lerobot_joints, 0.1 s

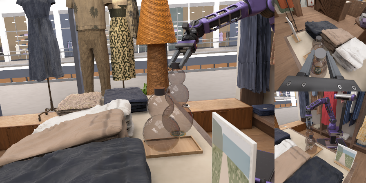R joints -9 21 31 91 -131 -48 -85, 422 466 296, -5 82 -57, 100 6 -1, 37. Torso joints 74. Camera -57 1247 401, 65 -73 -22, -75 -65 -6
{"j1.pos": -9.2, "j2.pos": 21.5, "j3.pos": 30.5, "j4.pos": 91.1, "j5.pos": -131.0, "j6.pos": -48.1, "j7.pos": -85.0, "grip.pos": 47, "t1.pos": 73.7}

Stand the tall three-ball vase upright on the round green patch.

{"j1.pos": -9.2, "j2.pos": 21.5, "j3.pos": 30.6, "j4.pos": 91.6, "j5.pos": -130.7, "j6.pos": -47.7, "j7.pos": -85.5, "grip.pos": 35, "t1.pos": 73.9}
